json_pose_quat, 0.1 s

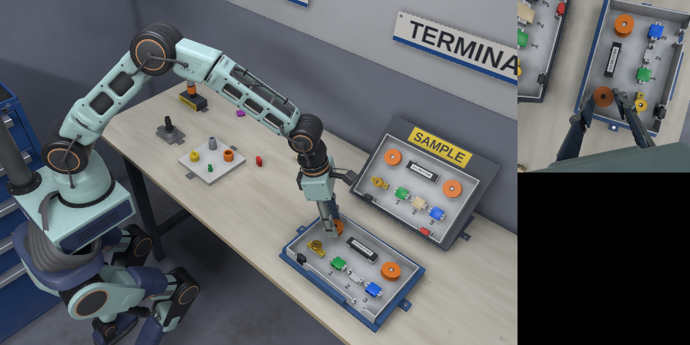R 409 -534 56, 15 -27 -95, -87 -49 1, 42. Base. Camera -213 -900 905, 51 51 -69, 70 -71 -1
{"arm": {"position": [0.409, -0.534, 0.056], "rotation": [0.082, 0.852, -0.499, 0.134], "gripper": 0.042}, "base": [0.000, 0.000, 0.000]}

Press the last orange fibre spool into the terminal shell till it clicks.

{"arm": {"position": [0.409, -0.535, 0.051], "gripper": 0.032}}
